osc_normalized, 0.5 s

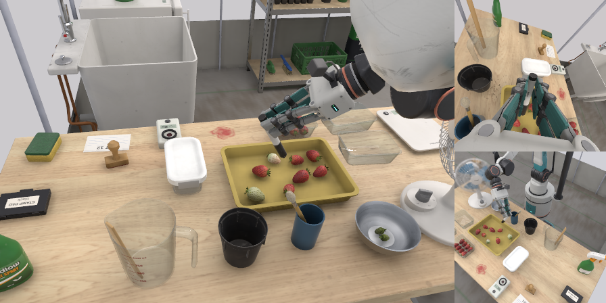R 615 159 244, 30 69 -66, 95 -25 17, 16. Camera 56 391 655, 75 -18 -64, -20 -98 4

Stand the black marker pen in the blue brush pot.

[-0.501, -0.256, 0.018, 0.440, -0.025, -0.373, 0.88]
